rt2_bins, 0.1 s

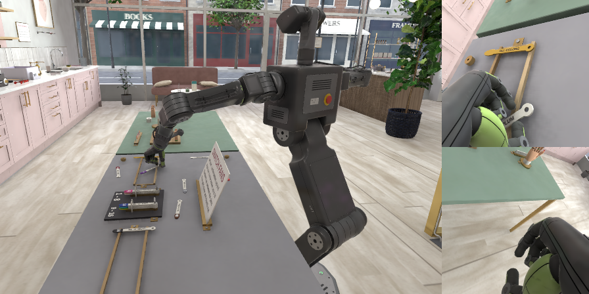R 431 -368 268, 1 0 -100, 98 20 1, 8, tips 18 30 107, 18 63 108, 6 43 74, -10 41 66, -21 39 60. L 471 441 7, 1 -9 -100, -99 -16 0, 8, tips 17 -30 106, 18 -64 108, 6 -43 74, -10 -41 66, -22 -39 60. Base. Camera -761 1012 561, 75 -58 -32, -60 -80 2

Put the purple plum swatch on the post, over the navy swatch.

0 128 128 128 128 128 128 234 128 128 128 128 128 128 128 128 128 128 128 128 128 128 128 128 128 128 128 128 128 252 128 128 128 128 128 128 128 128 128 128 128 128 128 128 128 128 128 128
